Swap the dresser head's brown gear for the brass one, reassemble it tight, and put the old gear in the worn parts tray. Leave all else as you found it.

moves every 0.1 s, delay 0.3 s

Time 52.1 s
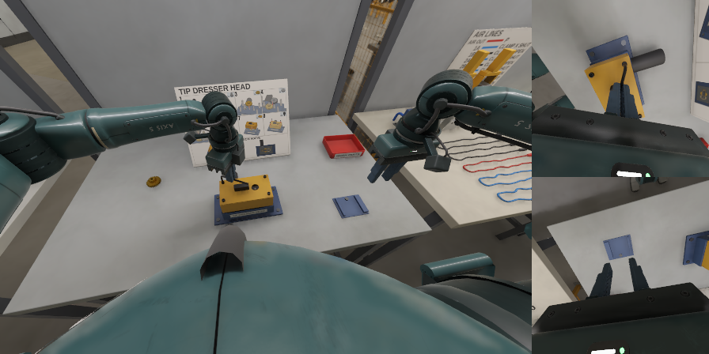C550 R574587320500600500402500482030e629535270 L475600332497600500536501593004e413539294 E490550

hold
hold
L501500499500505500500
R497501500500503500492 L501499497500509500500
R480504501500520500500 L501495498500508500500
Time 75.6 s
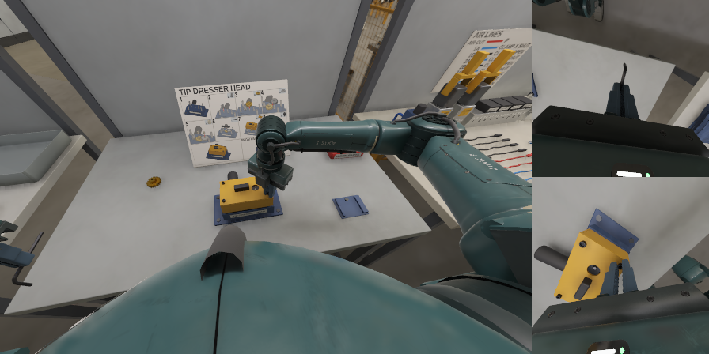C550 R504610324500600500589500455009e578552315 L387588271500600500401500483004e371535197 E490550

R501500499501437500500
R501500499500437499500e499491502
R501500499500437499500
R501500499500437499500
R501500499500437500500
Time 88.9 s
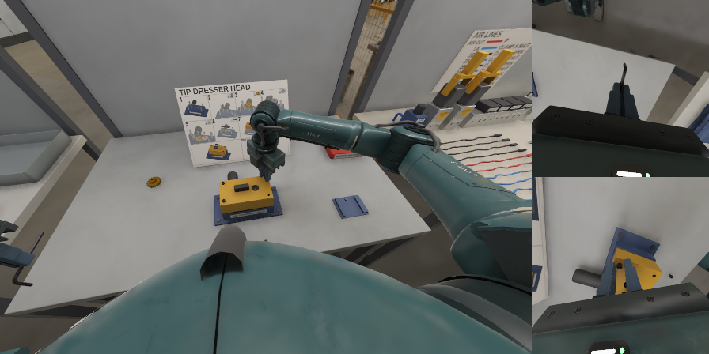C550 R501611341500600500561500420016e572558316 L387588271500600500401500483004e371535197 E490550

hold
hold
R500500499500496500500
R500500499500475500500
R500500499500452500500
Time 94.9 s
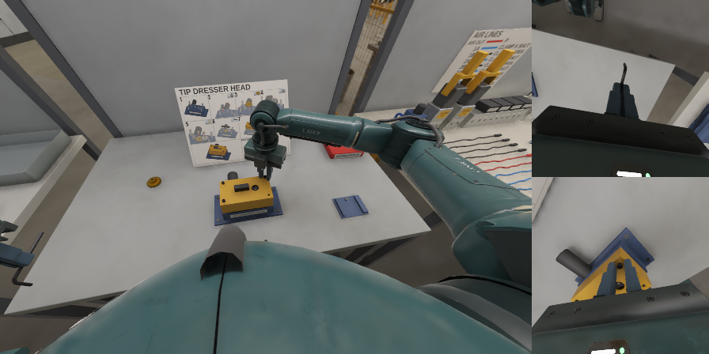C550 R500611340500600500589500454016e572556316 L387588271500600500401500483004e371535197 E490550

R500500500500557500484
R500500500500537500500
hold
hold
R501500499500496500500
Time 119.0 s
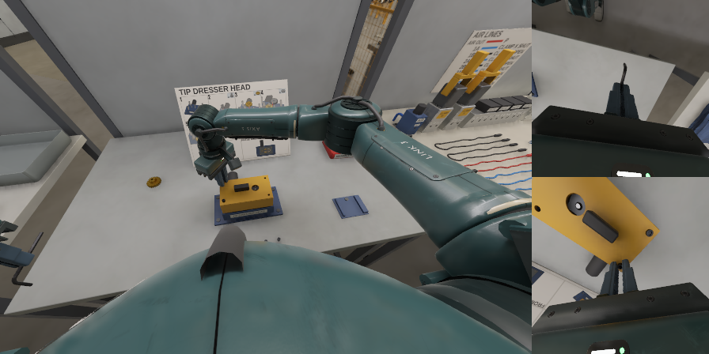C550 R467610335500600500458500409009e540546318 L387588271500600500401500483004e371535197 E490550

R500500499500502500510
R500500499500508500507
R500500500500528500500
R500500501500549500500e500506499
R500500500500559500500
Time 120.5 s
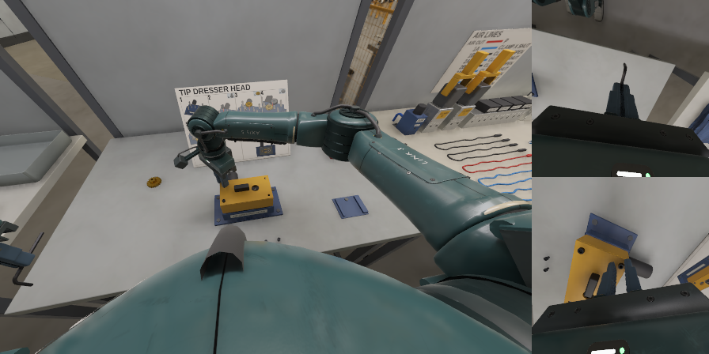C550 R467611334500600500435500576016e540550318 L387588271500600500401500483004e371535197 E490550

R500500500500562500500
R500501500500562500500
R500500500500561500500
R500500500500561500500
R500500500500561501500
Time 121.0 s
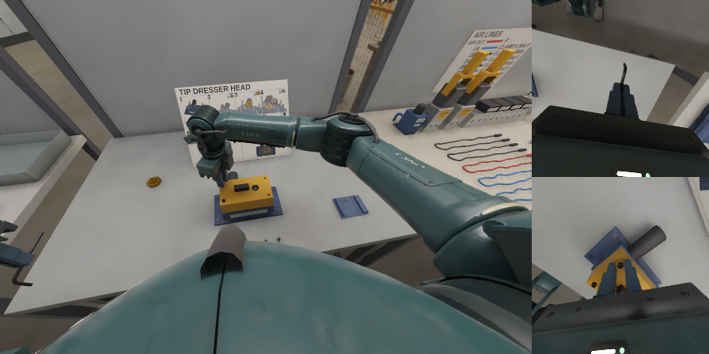C550 R467610334500600500540500592016e540553317 L387588271500600500401500483004e371535197 E490550

R500500500500562500500
R500500500499562500500
R500500500499561500500
R500500500500561500500
R500501500500562500500e498511496
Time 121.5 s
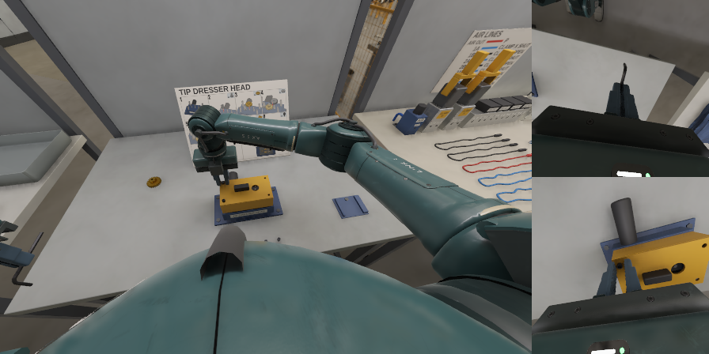C550 R467610334500600500599500516016e540556316 L387588271500600500401500483004e371535197 E490550

R500500500500562500500
R500500500499561500500
R500500500500557500484
R500501500500537500500
R500500500500514500500
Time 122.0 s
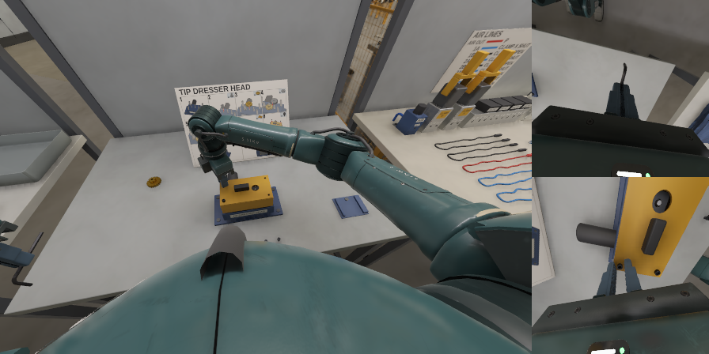C550 R467610334500600500557500418016e539561314 L387588271500600500401500483004e371535197 E490550

hold
R500500500500496500500
R500500500500475500500
R500500500500452500500
R500500499500441500500
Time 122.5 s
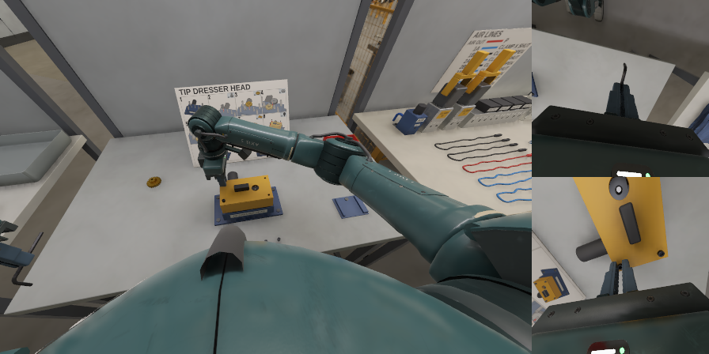C550 R467611334500600500507500400008e539563313 L387588271500600500401500483004e371535197 E490550

R500500499500439500500
R500500499501438500500
R500500499501438500500
R500500498500438499500
R500500498500438499500
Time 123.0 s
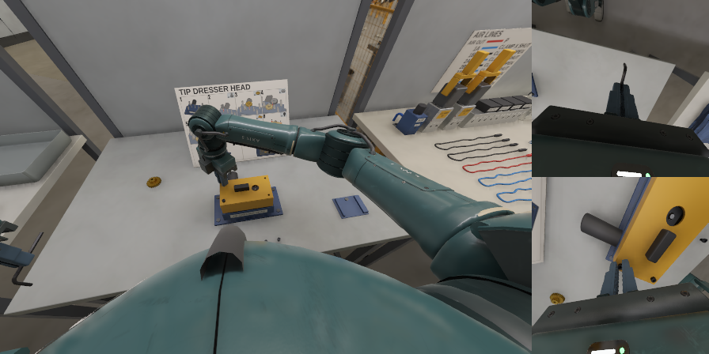C550 R467610335500600500582500443008e540560315 L387588271500600500401500483004e371535197 E490550

R501500498500438500500
R501499498500437500500e502497501
R501499498500437499500
R501499498500438499500
R501499499500439499500
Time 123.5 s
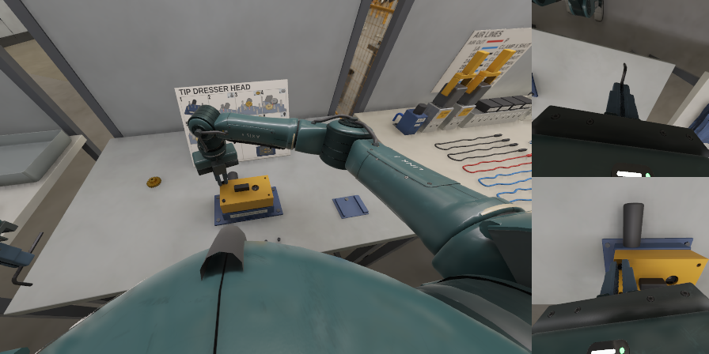C550 R467610335500600500592500539008e540555316 L387588271500600500401500483004e371535197 E490550

R502499499500438500500
R502499499500438500500
R502499499501438499500
R502499499501438499500
R502499500500438499500
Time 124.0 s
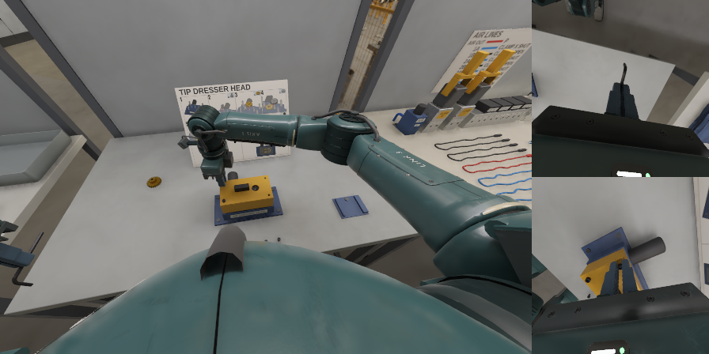C550 R467611335500600500504500600008e540552317 L387588271500600500401500483004e371535197 E490550

R501499500500438499500
R501499500501439500500
R501499500501439500500
R501499500501438500500
R501499500500438499500
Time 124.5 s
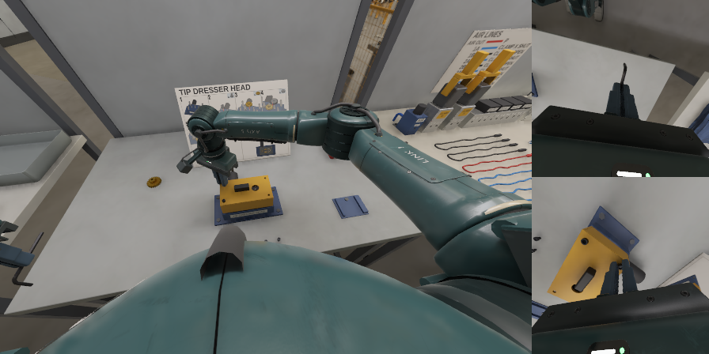C550 R467610334500600500411500546008e540549318 L387588271500600500401500483004e371535197 E490550

R500499500501438499500
R500499500501438500500
R500499500500442500500
R500499500500463500500
R500499500500486500500
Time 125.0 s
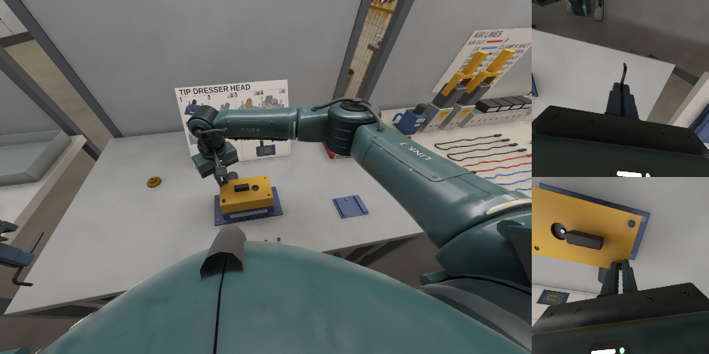C550 R467610334500600500427500432008e540547318 L387588271500600500401500483004e371535197 E490550

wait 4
R499499499
hold
hold
R499498499500502500510
R499498499500507500508
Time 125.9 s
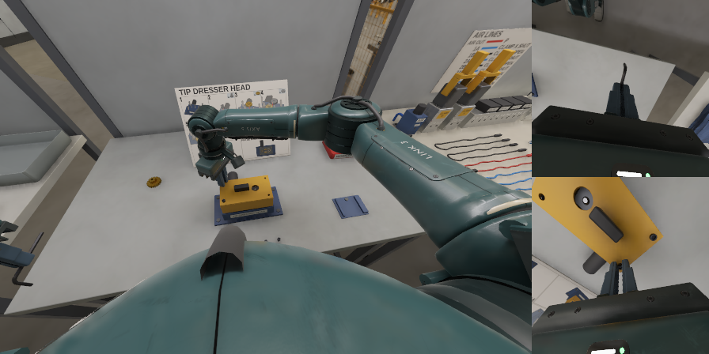C550 R467610334500600500463500407008e540546318 L387588271500600500401500483004e371535197 E490550

R500499500500527500500
R501501500500548500500
R501501500500560500500e502508499
R500500500500561500500
R500500500499562500500
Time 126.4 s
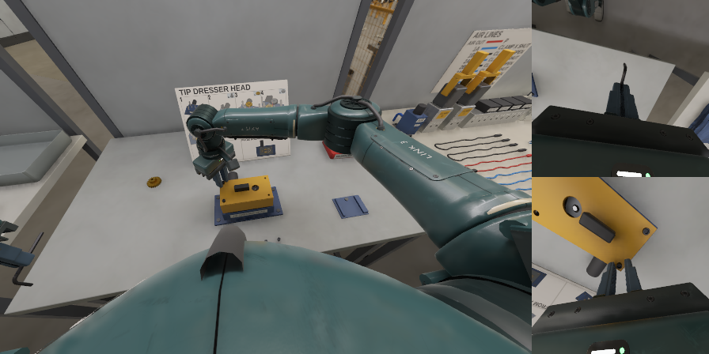C550 R467610334500600500440500420016e540546318 L387588271500600500401500483004e371535197 E490550

R500500500500561500500
R500500500500561500500
R500500500500561500500
R500500500500561500500
R500501500500562501500
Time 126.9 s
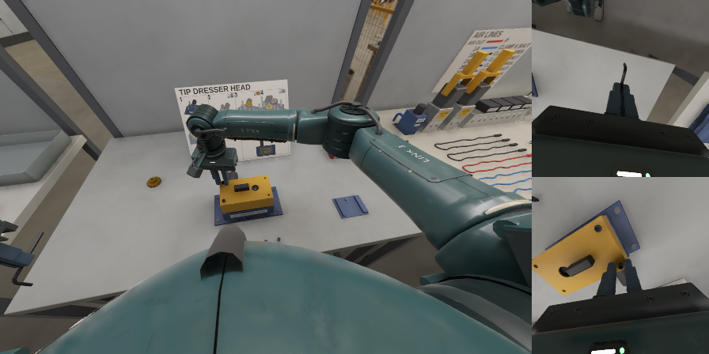C550 R467610334500600500402500519016e540548318 L387588271500600500401500483004e371535197 E490550

R500500500500562501500
R500500500499562500500
R500500500499561500500
R500500500500561500500
R500500500500561500500
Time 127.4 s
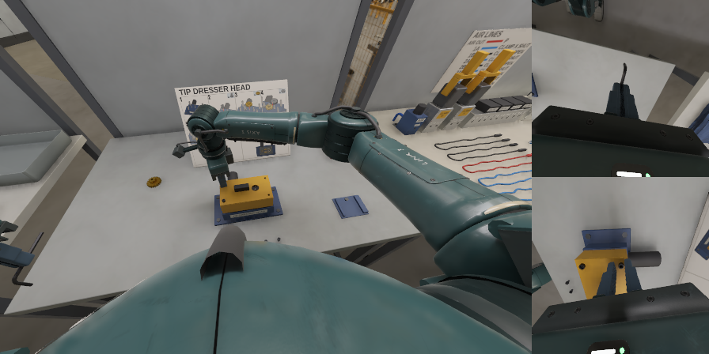C550 R467610334500600500464500593016e540550317 L387588271500600500401500483004e371535197 E490550

R500500500500562500500e500508498
R500500500500561500500
R500500500500561500500
R500500500500562500500
R500500500499562500500
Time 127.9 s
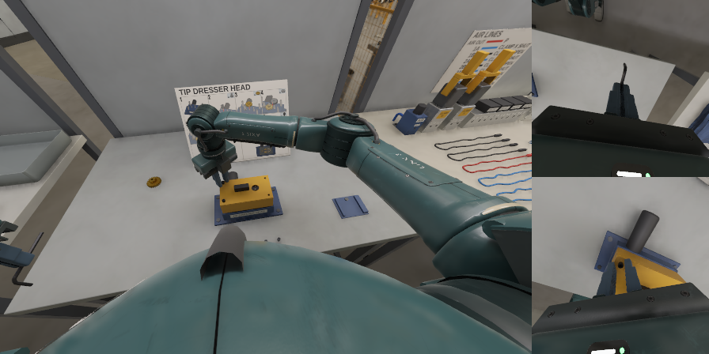C550 R467610334500600500575500566016e540553317 L387588271500600500401500483004e371535197 E490550

R500500500499561500500
R500500500500561500500e499511496
R500500500500561500500
R500501500500562500500
R500500501500562500500
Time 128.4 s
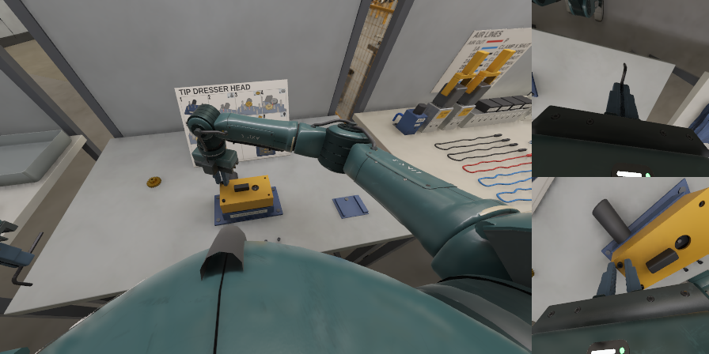C550 R467610334500600500596500472016e540557316 L387588271500600500401500483004e371535197 E490550

R500500500499557500484
R500500500499536500500
R500501500500514500500
R500500499
R500500499500496500500
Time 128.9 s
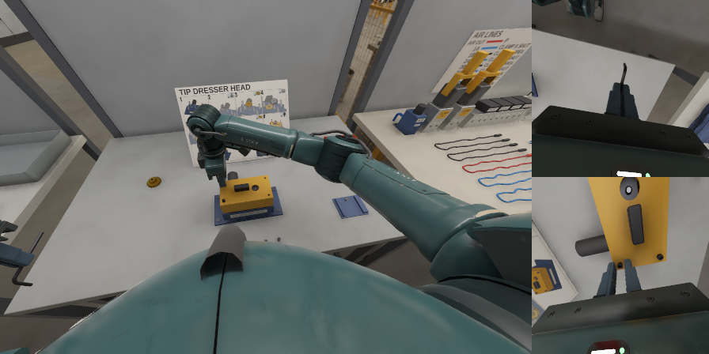C550 R467610334500600500519500402016e539562314 L387588271500600500401500483004e371535197 E490550

R500500499500474500500
R500500499500452500500
R500500499500440500500
R500500499500438500500
R500500499501437500500
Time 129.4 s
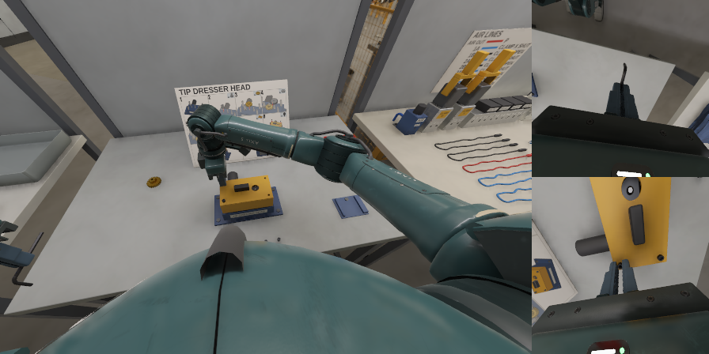C550 R467610334500600500530500405009e539562314 L387588271500600500401500483004e371535197 E490550

R500500499501437500500
R500500499500437500500
R500500499500437500500
R500500499500437500500
R500500499500438500500
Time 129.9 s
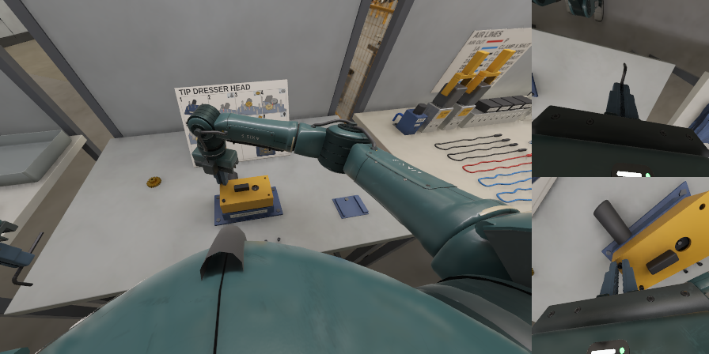C550 R467610335500600500596500474009e540557316 L387588271500600500401500483004e371535197 E490550

R500500499500438500500
R500500499501438500500
R500500499501439500500
R501500499501438500500
R501500499500438499500e500498500
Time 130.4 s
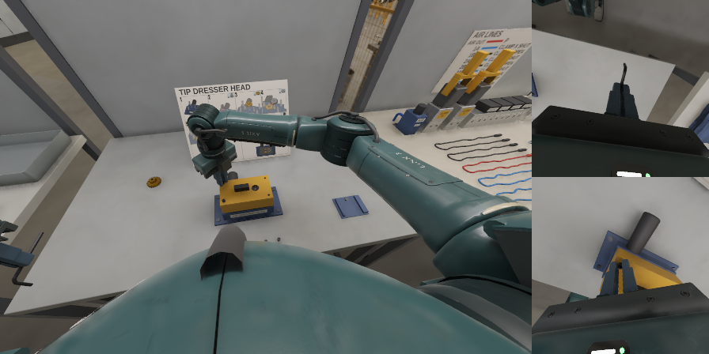C550 R467610335500600500565501576009e540553317 L387588271500600500401500483004e371535197 E490550

R500500499500438499500
R500500499500438499500
R500500499500438500500
R500500499500439500500
R500500499500439500500
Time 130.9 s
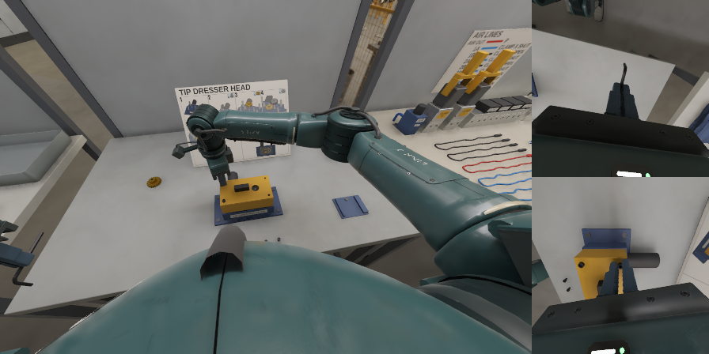C550 R467610335500600500449500586009e540551317 L387588271500600500401500483004e371535197 E490550

R500499499500438500500
R500499499500437500500
R500498499500438500500
R500498499500438500500
R500497499501438500500
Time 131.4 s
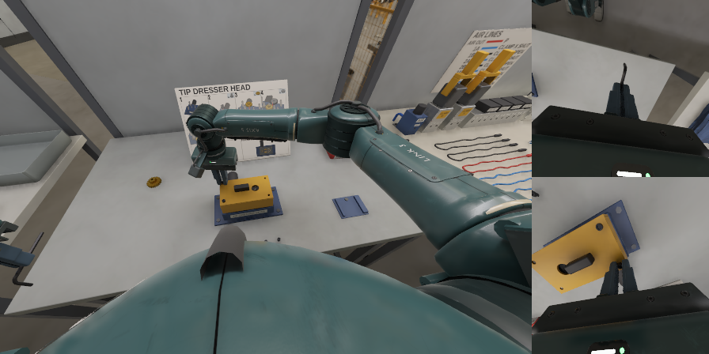C550 R467610334500600500400500492009e540548318 L387588271500600500401500483004e371535197 E490550

R500497499501442500500
R500498499500464500500
R500499500500486500500
hold
hold
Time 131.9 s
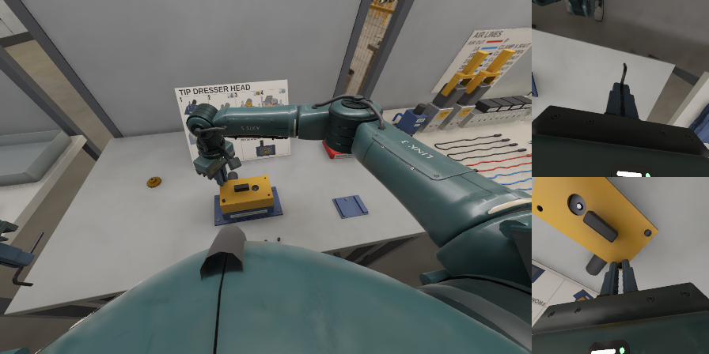C550 R467609334500600500459500409009e540545318 L386588271500600500401500483004e371535197 E490550

hold
hold
R500501501
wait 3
R500495500
R500491500500503500500
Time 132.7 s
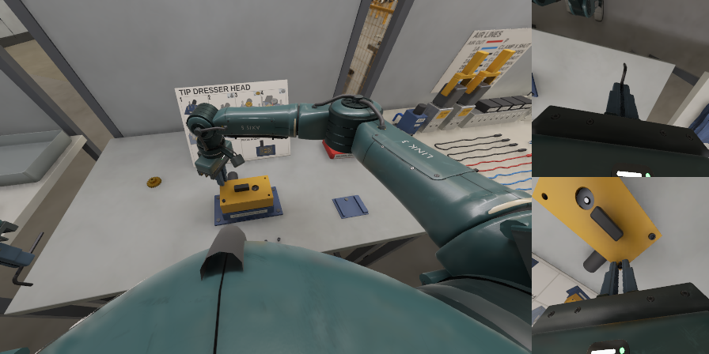C550 R467609334500600500463500407009e540545318 L387588271500600500401500483004e371535197 E490550

R500488500500517500500
R500489500499533500500
R500488500499541500500
R502489497500542500500
R511493482500542500500
R522497465500542500500e527505504
